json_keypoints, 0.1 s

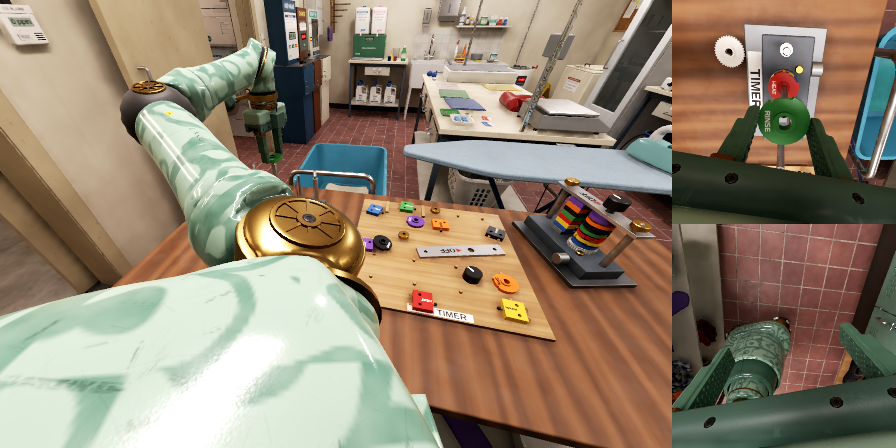R 444 -281 175, 0 0 -100, 0 -100 0, 110. L 2 754 200, 0 0 -100, 52 86 0, 50. Base. Head 83 38. Camera 96 85 476, 9 78 -62, 99 -12 0
{"right": {"points": [444.2, -281.0, 294.9, 444.2, -216.0, 174.9, 444.3, -346.0, 174.9]}, "left": {"points": [1.8, 753.2, 319.6, 19.9, 783.7, 199.7, -16.2, 723.5, 199.5]}, "base": [0.0, 0.0, 0.000], "head": [1.452, 0.670]}

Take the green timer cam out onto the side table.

{"right": {"points": [444.4, -280.9, 294.7, 444.4, -215.9, 174.7, 444.4, -345.9, 174.7]}, "left": {"points": [1.8, 753.4, 320.9, 18.9, 782.3, 200.9, -15.4, 725.2, 200.8]}, "base": [-0.1, 0.0, 0.000], "head": [1.451, 0.670]}
